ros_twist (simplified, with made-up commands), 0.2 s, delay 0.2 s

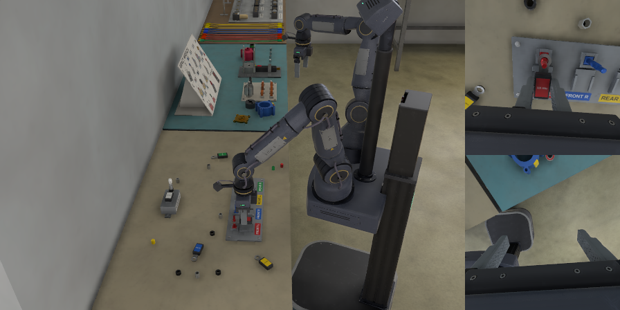R 377 -389 246, 0 0 -100, 0 -100 0, 110. L 293 451 57, 0 0 -100, 35 -94 0, 25. Base. Camera -231 1576 1177, 37 -74 -57, -90 -43 -3

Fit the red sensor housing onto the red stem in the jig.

right_twist: {linear: {x: 0.000, y: 0.000, z: 0.000}, angular: {x: 0.00, y: 0.00, z: 0.00}}
right_gripper: {position: 0.110}
left_twist: {linear: {x: -0.001, y: 0.001, z: -0.025}, angular: {x: 0.00, y: 0.00, z: 0.00}}
left_gripper: {position: 0.021}
cmd_vel: {linear: {x: 0.000, y: 0.000}, angular: {z: 0.00}}
